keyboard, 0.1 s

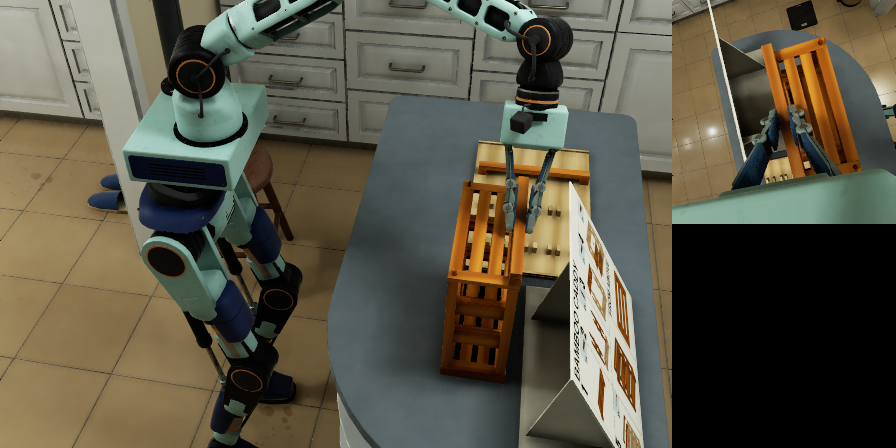R 264 859 960, -9 91 -41, -97 0 22, 17. Base. Camera 1130, -2 67 74, 100 4 0

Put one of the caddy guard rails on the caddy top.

> z16
